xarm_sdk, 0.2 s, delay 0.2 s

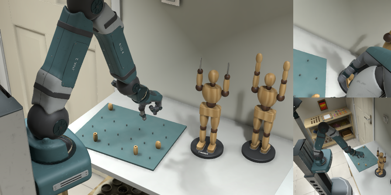R 496 101 191, 6 15 -99, 100 -1 6, 19, tips 15 22 124, 16 71 126, 6 43 74. Camera -395 -1052 1194, 51 67 -54, 80 -60 0
arm.set_servo_cartesian([495.8, 100.8, 191.2, 176.7, -8.7, 90.0])
arm.set_gripper_position(172)
arm.move_thumb(15.1, 22.4, 124.4)
arm.move_index(15.7, 70.7, 126.0)
arm.move_middle(6.2, 43.1, 74.0)

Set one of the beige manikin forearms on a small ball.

arm.set_servo_cartesian([457.8, 125.9, 99.0, 179.3, -14.9, 85.1])
arm.set_gripper_position(174)
arm.move_thumb(15.3, 21.9, 124.4)
arm.move_index(15.6, 70.5, 125.9)
arm.move_middle(6.2, 43.2, 73.7)
